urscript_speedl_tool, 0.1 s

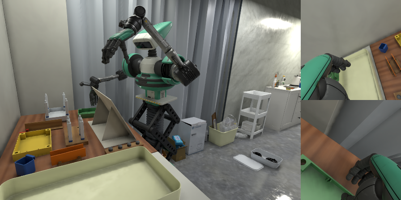R -483 410 1369, 11 97 -22, -46 24 86, 26, tips 15 26 124, 21 67 125, 4 67 126, -12 68 121, -27 70 109. L -143 18 717, -1 100 0, 70 1 71, 96, tips 15 12 123, 21 -106 124, 4 -106 125, -13 -107 122, -28 -104 102. Base. Camera 479, 1 25 97, 100 -4 0

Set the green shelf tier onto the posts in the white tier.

speedl(in_tool([0.007, 0.007, 0.075, 0.00, 0.00, 0.00]), a=5) # right
rq_move(185) # right
set_thumb([0.000, 0.000, 0.000]) # right
set_index([0.000, 0.000, 0.000]) # right
set_middle([0.000, 0.000, 0.000]) # right
set_ring([0.000, 0.000, 0.000]) # right
set_little([0.000, 0.000, 0.000]) # right
speedl(in_tool([0.000, 0.000, 0.000, 0.00, 0.00, 0.00]), a=5) # left
rq_move(0) # left
set_thumb([0.000, 0.000, 0.000]) # left
set_index([0.000, 0.000, 0.000]) # left
set_middle([0.000, 0.000, 0.000]) # left
set_ring([0.000, 0.000, 0.000]) # left
set_little([0.000, 0.000, 0.000]) # left
set_base([0.000, 0.000, 0.00])
